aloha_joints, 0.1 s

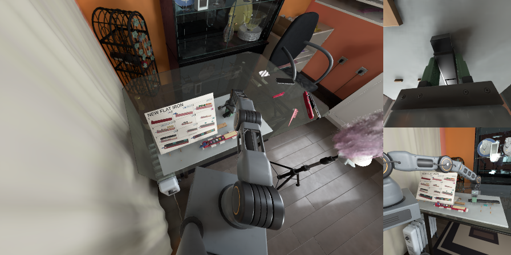R joints -2 87 33 0 60 50, 684 26 35, 0 0 -100, 74 68 0, 35. Torso joints 565. Base. Head 12 58. Camera 7 181 828, 52 11 -85, 21 -98 0
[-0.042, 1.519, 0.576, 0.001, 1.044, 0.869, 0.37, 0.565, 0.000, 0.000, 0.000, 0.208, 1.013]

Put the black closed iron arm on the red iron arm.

[-0.042, 1.495, 0.604, 0.001, 1.038, 0.868, 0.00, 0.565, 0.000, 0.000, 0.000, 0.208, 1.013]
